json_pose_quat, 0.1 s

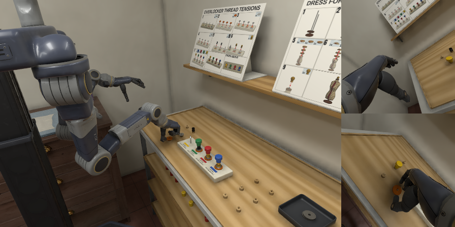R 464 76 21, 0 8 -100, 93 38 3, 24, tips 16 20 106, 16 74 107, 7 44 74, -10 40 66, -21 39 60. L 399 352 201, 50 -1 -87, -87 0 -50, 96, tips 15 12 123, 21 -106 124, 4 -106 125, -13 -107 122, -28 -104 102. Base. Camera 93 -819 589, 36 84 -41, 90 -43 -8
{"right": {"position": [0.464, 0.076, 0.021], "rotation": [0.023, -0.557, -0.829, -0.033], "gripper": 0.024, "thumb": [0.016, 0.020, 0.106], "index": [0.016, 0.074, 0.107], "middle": [0.007, 0.044, 0.074], "ring": [-0.010, 0.040, 0.066], "little": [-0.021, 0.039, 0.060]}, "left": {"position": [0.399, 0.352, 0.201], "rotation": [0.181, -0.682, 0.684, -0.184], "gripper": 0.096, "thumb": [0.015, 0.012, 0.123], "index": [0.021, -0.106, 0.124], "middle": [0.004, -0.106, 0.125], "ring": [-0.013, -0.107, 0.122], "little": [-0.028, -0.104, 0.102]}, "base": [0.000, 0.000, 0.000]}

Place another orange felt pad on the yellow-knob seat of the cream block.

{"right": {"position": [0.464, 0.076, 0.016], "rotation": [0.023, -0.557, -0.830, -0.033], "thumb": [0.017, 0.020, 0.106], "index": [0.016, 0.075, 0.108], "ring": [-0.010, 0.040, 0.065]}}
